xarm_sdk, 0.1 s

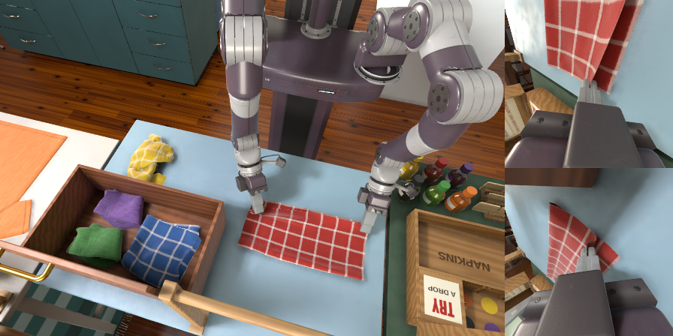R 420 -41 830, 44 30 -84, -66 -53 -54, 2. L 395 272 831, 56 1 -83, -83 0 -56, 2. Base. Camera 810 39 1657, -53 -14 -84, -27 96 1
right.set_servo_cartesian([419.6, -41.2, 829.9, -147.6, -1.9, -52.5])
right.set_gripper_position(16)
left.set_servo_cartesian([394.8, 271.8, 831.4, -145.8, 0.7, -89.7])
left.set_gripper_position(16)
base.move(0.0, 0.0, 0.0)

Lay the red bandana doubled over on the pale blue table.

right.set_servo_cartesian([421.2, -41.1, 823.0, -147.6, -2.0, -52.5])
right.set_gripper_position(2)
left.set_servo_cartesian([390.4, 271.7, 823.3, -145.9, 0.7, -89.7])
left.set_gripper_position(0)
base.move(0.0, 0.1, 0.0)
